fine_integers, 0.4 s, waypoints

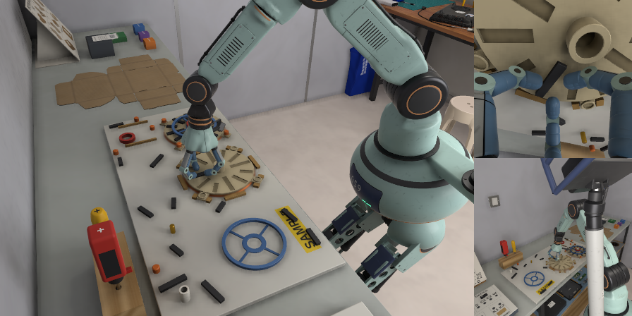R 493 -131 31, 11 9 -99, -11 99 8, 28, tips 0 -22 133, 19 11 133, -19 11 132. Base. Camera 644 650 678, -25 -76 -60, -95 32 0
49322,-13054,3143,-1564,30240,1242,2809,0,-2209,13254,1906,1087,13265,-1927,1082,13220,0,0,0

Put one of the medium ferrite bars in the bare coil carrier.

52105,-11527,5910,2806,30380,789,3033,0,-2268,13256,2005,1186,13265,-2025,1181,13219,-88,-18,1
